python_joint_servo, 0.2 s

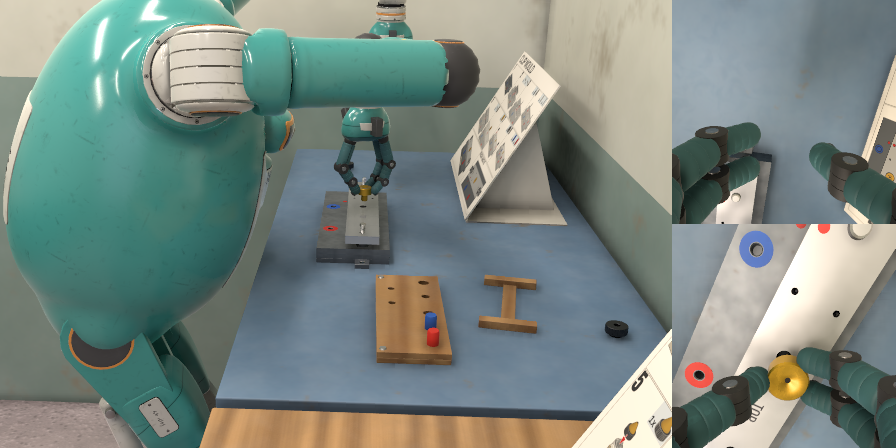R joints 105 18 -77 98 -93 86 -94, 345 114 87, -1 1 -100, 96 28 0, 16, tips 0 -17 145, 12 16 146, -12 17 146. L joints 104 92 -80 106 -76 87 29, 456 359 203, 1 0 -100, 99 -15 1, 30, tips 0 24 145, 12 -22 147, -12 -22 147. Torso joints 446. Base. Camera -16 -1275 533, 21 92 -34, 98 -21 2
right.servo_j([1.827, 0.311, -1.345, 1.714, -1.626, 1.505, -1.647])
right.gripper.move(0.016)
right.move_thumb(0.000, -0.017, 0.145)
right.move_index(0.012, 0.016, 0.146)
right.move_middle(-0.012, 0.017, 0.146)
left.servo_j([1.820, 1.605, -1.399, 1.853, -1.321, 1.523, 0.499])
left.gripper.move(0.030)
left.move_thumb(0.000, 0.024, 0.145)
left.move_index(0.012, -0.022, 0.147)
left.move_middle(-0.012, -0.022, 0.147)
torso.move(0.446)
base.move(0.000, 0.000, 0.000)

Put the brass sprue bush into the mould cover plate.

right.servo_j([1.820, 0.300, -1.360, 1.715, -1.643, 1.498, -1.637])
right.gripper.move(0.001)
right.move_thumb(0.000, -0.003, 0.139)
right.move_index(0.012, 0.005, 0.142)
right.move_middle(-0.012, 0.004, 0.141)
left.move_thumb(0.000, 0.024, 0.146)
left.move_index(0.012, -0.023, 0.147)
left.move_middle(-0.012, -0.023, 0.147)
